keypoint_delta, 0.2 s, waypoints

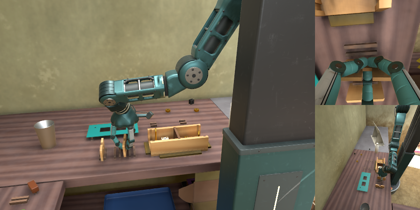R -129 493 781, -1 100 0, -44 -1 -90, 4, tips 0 -8 152, 6 4 152, -14 8 152. Base. Camera 534, -1 39 92, 100 3 0

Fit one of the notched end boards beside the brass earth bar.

R500489500498499496502499504t500507496i490494493m513493493 B500500500
